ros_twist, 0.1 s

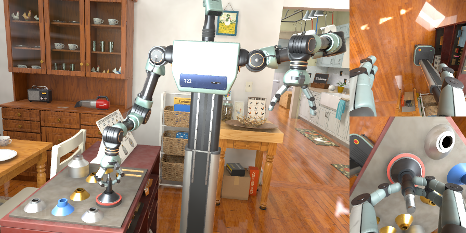R 412 -346 90, 5 -6 -100, 76 -64 7, 21, tips 0 -21 130, 12 17 131, -12 17 131. L 358 375 500, 0 0 -100, 0 -100 0, 126, tips 0 75 145, 12 -74 147, -12 -74 147. Base. Camera 1445 175 667, -95 -22 -21, -24 97 5

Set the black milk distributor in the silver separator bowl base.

right_twist: {linear: {x: -0.059, y: -0.088, z: 0.082}, angular: {x: 0.06, y: 0.03, z: 0.00}}
right_gripper: {position: 0.043}
right_thumb: {thumb_x: 0.000, thumb_y: -0.038, thumb_z: -0.004}
right_index: {index_x: 0.000, index_y: 0.057, index_z: 0.000}
right_middle: {middle_x: 0.000, middle_y: 0.056, middle_z: 0.000}
left_twist: {linear: {x: 0.000, y: 0.000, z: 0.000}, angular: {x: 0.00, y: 0.00, z: 0.00}}
left_gripper: {position: 0.126}
left_thumb: {thumb_x: 0.000, thumb_y: 0.000, thumb_z: 0.000}
left_index: {index_x: 0.000, index_y: 0.000, index_z: 0.000}
left_middle: {middle_x: 0.000, middle_y: 0.000, middle_z: 0.000}
cmd_vel: {linear: {x: 0.000, y: 0.000}, angular: {z: 0.00}}
